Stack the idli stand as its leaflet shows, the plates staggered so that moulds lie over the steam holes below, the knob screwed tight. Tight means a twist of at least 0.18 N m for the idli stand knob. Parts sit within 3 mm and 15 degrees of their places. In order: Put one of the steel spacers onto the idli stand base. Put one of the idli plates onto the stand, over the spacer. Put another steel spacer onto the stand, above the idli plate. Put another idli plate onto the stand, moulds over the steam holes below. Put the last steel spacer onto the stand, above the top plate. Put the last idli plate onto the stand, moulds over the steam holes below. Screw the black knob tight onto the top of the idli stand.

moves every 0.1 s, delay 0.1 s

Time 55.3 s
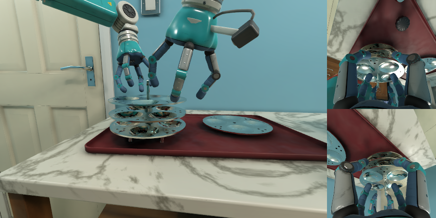C512 R507504324477593529404474508076t500455623i544500623m500544623r456500623e568429263 L478505360519594473517524595062t500538623i537500623m500462623r462500623e418449322 E522511

R545509497499485499500t500497500 L490509534508492507500t500493498i490500498m500511498r511500498
R549510498499483499500 L491510535508492507500t500499500i499500500m500502500r501500500
R551510499499483499500 L491511535509491507500t500494499i494500499m500507499r506500499
R551510498499483499500r498500500 L491512533509491508500t500500501i501500501m500499501r499500501
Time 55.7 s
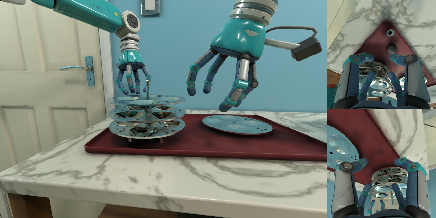C512 R527509324473594522404476487079t500453623i545500623m500546623r455500623e586435262 L474510375512598486504514599049t500532623i531500622m500469623r469500622e424452324 E522511

R551510498500483499500 L492515526508492508500
R550510498500483500500 L495519518507493507500r498500501
R546509498500484500500 L496519510506494505500
R539507498500486500500 L499515504504496503500m500499500
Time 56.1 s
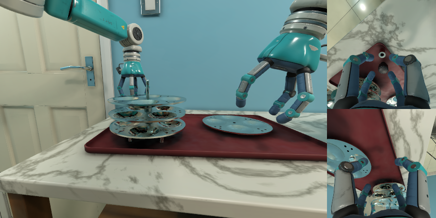C512 R549514323469594515410476464080t500453623i546500623m500546623r454500623e603444258 L471518386502600497491503600049t500532623i531500623m500469623r469500623e431456326 E522511

R529505499500490500500 L499508500502498502500
R518503499500494500500 L500502499501499501500
R509501499500497500500
R503499499
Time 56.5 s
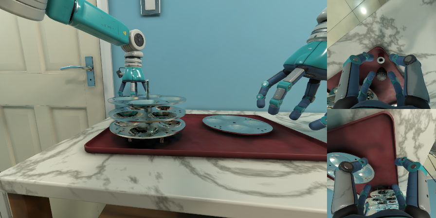C512 R560516323467594511415476453080t500453623i546500623m500546623r453500623e611450255 L471521387500600500488500599050t500532623i531500623m500468623r469500623e432458326 E522511

hold
hold
hold
L499505499t500495500i496500500m500505500r505500500
L499511499
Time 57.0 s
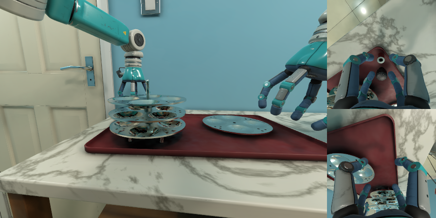C512 R560516323467594510415476452080t500453623i546500623m500546623r453500623e611451254 L471521387500600500488500599050t500531623i531500623m500469623r469500623e432458327 E522511

L499514500t500494500i496500500m500506500r505500500
L500513500t500495500i496500500m500506500r505500500
L500509499t500495500i496500500m500506500r505500500
L500505498t500495500i496500500m500506500r505500500
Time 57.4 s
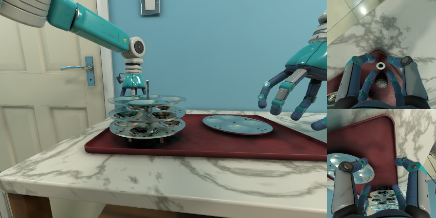C512 R560516323467594510415476452080t500453623i546500623m500546623r453500623e611450254 L470527387500600500488500599035t500524623i526500623m500475623r475500623e432460327 E522511

L500501499t500495500i496500500m500506500r506500500
Lt500495500i496500500m500506500r506500500
Lt500495500i496500500m500506500r506500500
Lt500495500i495500500m500506500r506500500
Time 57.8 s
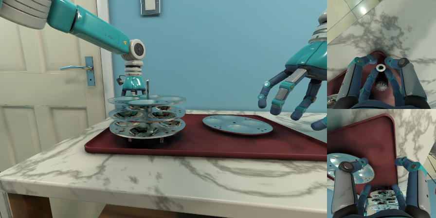C512 R560516323467594510415476452080t500453623i546500623m500546623r453500623e611450254 L470529387500600500488500599022t500518623i522500623m500482624r481500624e432461327 E522511

Lt500495500m500506500r506500500
Lt500499499i495500500m500502499r506500499
Lt500500499i495500500r506500499
Lt500497499i499500499m500505498r503500499
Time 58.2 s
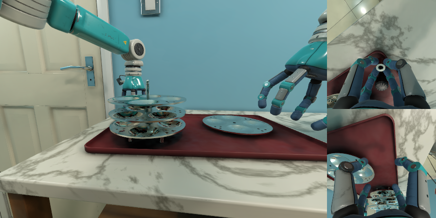C512 R560516323467594510415476452080t500453623i546500623m500546623r453500623e611450254 L470529387500600500488500599017t500516624i518500623m500485624r487500624e432461327 E522511

Lt500492497i493500496m500511495r508500496
Lt500488495i487500493m500517492r514500492
L500497499t500487493i483500491m500519490r517500490
L500490499i484500492r516500491
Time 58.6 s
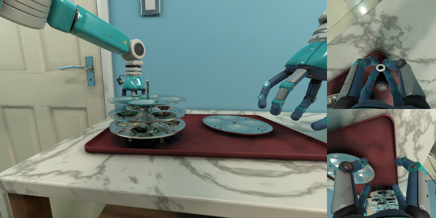C512 R560516323467594510415476452080t500453623i546500623m500546623r453500623e611450254 L470529387500600500488500599014t500514623i517500623m500486623r489500623e432461327 E522511

L500481497e501488498
L502470492t500488494
L505463485
L509463474
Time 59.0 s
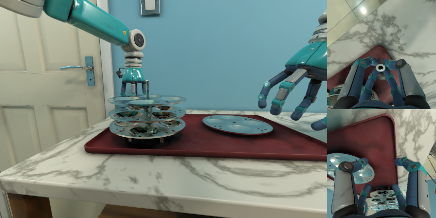C512 R560516323467594510415476452080t500453623i546500623m500546623r453500623e611450254 L472518384500600500488500599014t500514623i516500622m500487623r489500623e430454325 E522511

L513466464
L515469458
L515472456
L516474456
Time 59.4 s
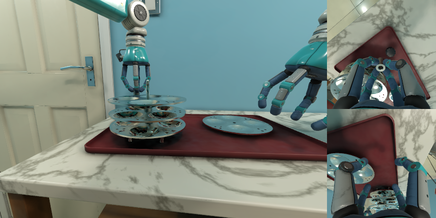C512 R560516323467594510415476452080t500453623i546500623m500546623r453500623e611451255 L477506370500600501488499599014t500514623i516500622m500487623r489500623e426444321 E522511

L516474456
L517473456
L516474457
L514477461e502480487
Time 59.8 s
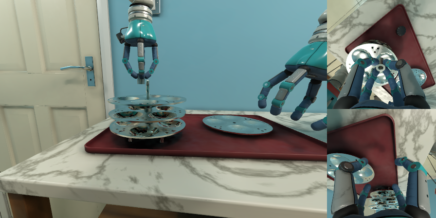C512 R560516323467594510415476452080t500453623i546500623m500546623r453500623e611451255 L485495351500600501488499599014t500514623i516500622m500487623r489500623e422435316 E522511

L512482466e503484489
L508493477
L504503488
L502505496
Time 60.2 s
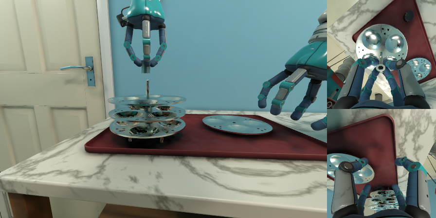C511 R560516323467594510415476452080t500453623i546500623m500546623r453500623e611450255 L489490339500600500488500599014t500514623i516500622m500487623r489500623e423428312 E522511

L501502498
hold
hold
L499499499
hold
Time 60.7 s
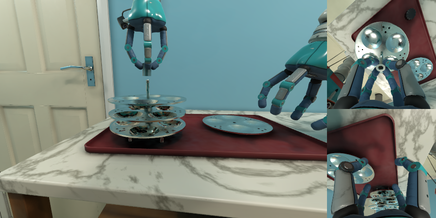C512 R560516323467594510415476452080t500453623i546500623m500546623r453500623e611450254 L489492339500600500488500599014t500514623i516500622m500487623r489500623e423429312 E522511

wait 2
L501500501
L501502502i484501492m501518491r515501491
L501503501
L500504499
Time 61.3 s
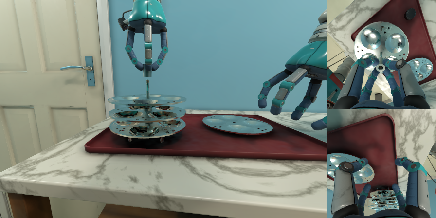C512 R560516323467594510415476452080t500453623i546500623m500546623r453500623e611450255 L490493339500600500488500599014t500514623i516500622m500487624r489500623e423429312 E522511

L500506499
L499508499
L499510499
L499512499
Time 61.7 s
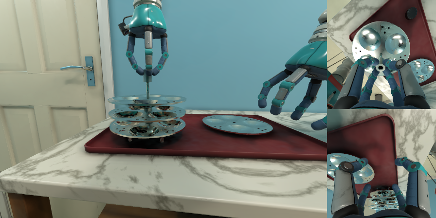C512 R560516323467594510415476452080t500453623i546500623m500546623r453500623e611450255 L490496339500600500488500599014t500514623i516500622m500487624r489500623e424430313 E522511

L500515499
L500516499i484501492m501518490r515501491
L500512499i484501492m501518490r515501491
L500508499i484501492m501518490r515501491
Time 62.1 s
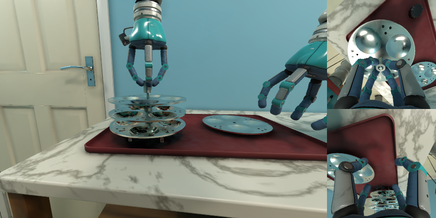C512 R560516323467594510415476452080t500453623i546500623m500546623r453500623e611450254 L490502339500600500488500599014t500514623i516500622m500487624r489500623e424432315 E522511

L500504499i484501492m501518491
Li484501492m501518491
Li484501492m501518491r515501492
Li484501492m501518491r515501492
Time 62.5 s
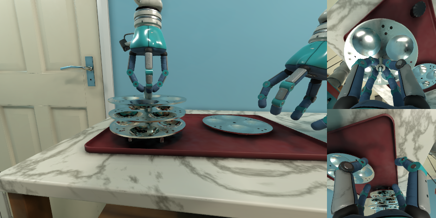C512 R560516323467594510415476452080t500453623i546500623m500546623r453500623e611450255 L490505339500600500488500599014t500514623i516500622m500487624r489500623e424433315 E522511

R500497499 Lt500491495i488501494m501514493r511501494
R500490499 Lt500497499i496500498m500505498r504500498
R500481500 L499497499t500501500i501500500m500499500r499500500
R499469500 L500491499499499499500t500502500i502500500m500498500r498500500
R499460499 L501484500499498498500t500503500i503500500m500497500r497500500
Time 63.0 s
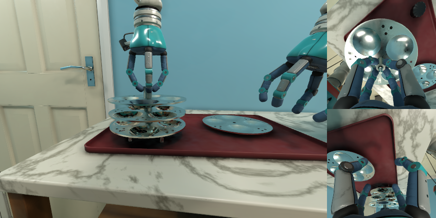C512 R560511323467594510415476452080t500453623i546500623m500546623r453500623e611449254 L490504339500600500488500599017t500515624i518500623m500485624r487500623e424433315 E522511

R500452499500501500500 L504478502499497498500t500504500i504500500m500496500r496500500
R501448502 L509477504498497497500t500511500i512500500m500487499r487500500
R504452512 L515485507497496496500t500518499i519500500m500481499r479500500
R507460524500501500500 L519493510497495496500t500523499i525500500m500475499r474500500
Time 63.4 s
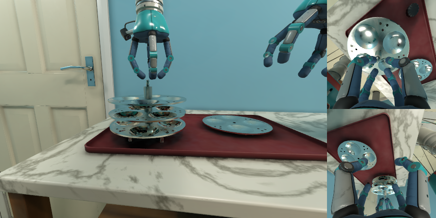C511 R561491324467594511415476453080t500453623i546500623m500546623r453500623e609442252 L493496341504600497484503599033t500524624i526500623m500478624r480500623e424432315 E522511

R510474534 L520500511498495496500t500519500i520500500m500479500r477500500
R511486539 L519503509498497496500t500512500i510500500
R511497536 L516504507499498497500
R509505527 L512504506499498498500
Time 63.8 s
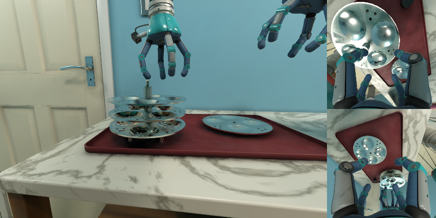C512 R565482338467594510415475454080t500453623i546500623m500546623r453500623e598442261 L501497345510599494479508597077t500546623i546500623m500455624r455500623e431435317 E522511

R508509522 L511503504
R507509520501502500500 L510502504499498499500
R505520517 L513503506499498498500
R504535511 L517505508499498497500
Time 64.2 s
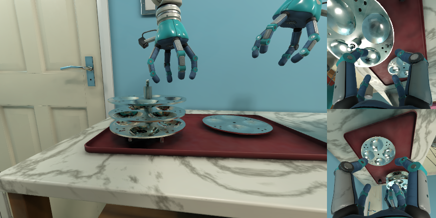C512 R568486348467594511414475455080t500453623i546500623m500546623r453500623e585450270 L506499348512599493476510597080t500547623i546500623m500454624r453500623e435437318 E522511

R503547505500501500500 L521507509499497497500
R502550502 L522507510499497497500
R499548500 L521507510499497497500
R499542499500501500500 L521507510499497497500
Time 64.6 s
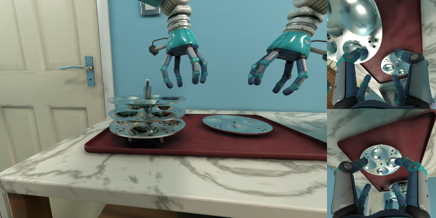C512 R569507350467594511414475456080t500453623i546500623m500546623r453500623e587459272 L515502352517598491473513595080t500547623i546500623m500454624r453500623e443442320 E522511

R500534499 L521507510499497497500
R500524499 L521507511498497497500
R499513499 L521508510498496496500
R499505499 L520509509498495495500
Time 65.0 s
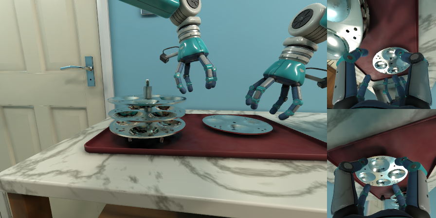C512 R569520350467594511414475456080t500453623i546500623m500546623r453500623e591466272 L524506357521597489469517594080t500547623i546500623m500454624r453500623e452448321 E522511

L518512509498496495500
L516516508499497496500
L513520506499497497500
L509521504499497497500
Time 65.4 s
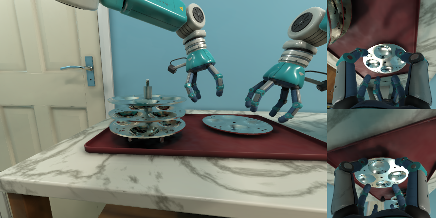C512 R569521350468594511413475456080t500453623i546500623m500546623r453500623e591467272 L532512361528595488465521591080t500547623i546500623m500454624r453500623e460456321 E522511

L505520502499497497500
L501518500499498498500
L500511499500499498500
L500504500
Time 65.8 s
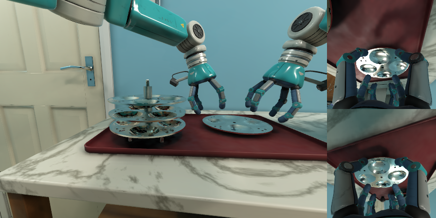C512 R569521350468594511413475456080t500453623i546500623m500546623r453500623e591467272 L534521362531594488463524589080t500547623i546500623m500454624r453500623e462462322 E522511

hold
L500499499
hold
hold
hold
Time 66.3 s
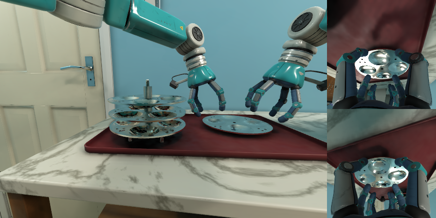C512 R569521350468594511413475456080t500453623i546500623m500546623r453500623e591467272 L534522362532594488463524590080t500547623i546500623m500454624r453500623e461463323 E522511

R501504498 L499503500
R503509498 L499508501
R502513498 L500513501
R500514499 L501514500
R499511500 L501510499
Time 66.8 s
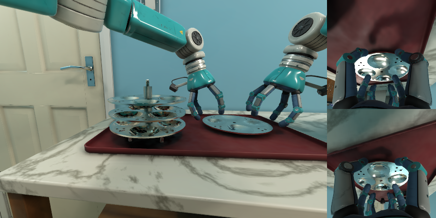C512 R570525350467594511414475456080t500453623i546500623m500546623r453500623e592468272 L534525362532594488463524590080t500547623i546500623m500454624r453500623e462465323 E522511

R498507500 L501506499
R496502500 L503503498
R493500501 L506500496
R492498502 L508499496
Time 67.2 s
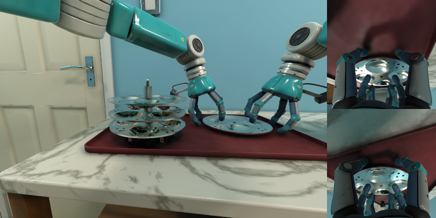C512 R569529350468594511414475456080t500453623i546500623m500546623r453500623e592471272 L535529362532594488462524589080t500547623i546500623m500454624r453500623e463468323 E522511

R493498502 L507499497
R494498502 L505499497
R494499501 L505499496
R495498501 L505499497
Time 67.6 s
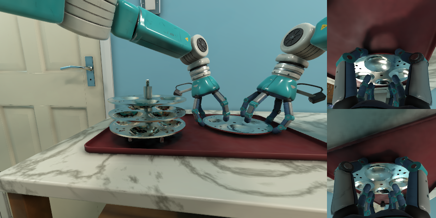C512 R566529351468594511413475456081t500453623i548500623m500546623r453500623e589471273 L537529361532594488462524589081t500548623i547500623m500454624r453500623e466468322 E522511

R496498501t500501500 L504499497t500498500
hold
Ri496500500 L502499498t500497500
L502499498500500500500
